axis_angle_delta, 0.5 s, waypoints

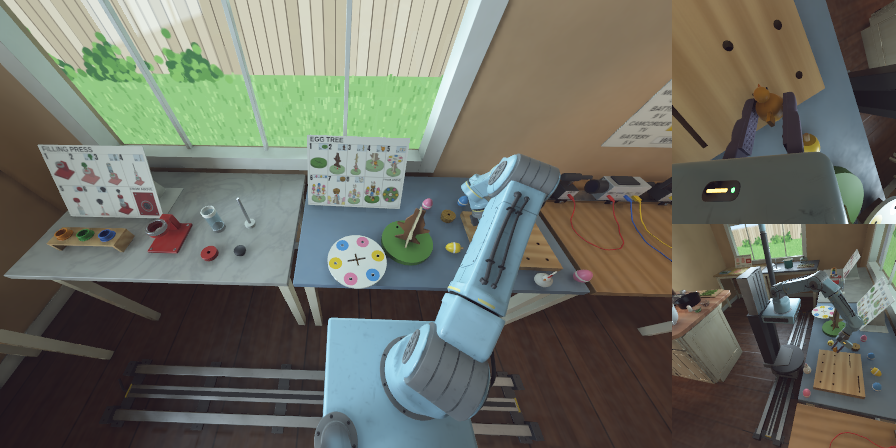R 507 -368 82, -53 -41 -74, -85 28 45, 29. Base. Head 2 53. Camera 14 187 776, 61 2 -80, 4 -100 0

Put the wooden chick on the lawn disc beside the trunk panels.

position: 1.9 1.5 0.0; rotation: -0.89 -0.10 -0.45 32.4; gripper: 1.9
base: 0.0 0.0 0.0
head: -0.1 0.0
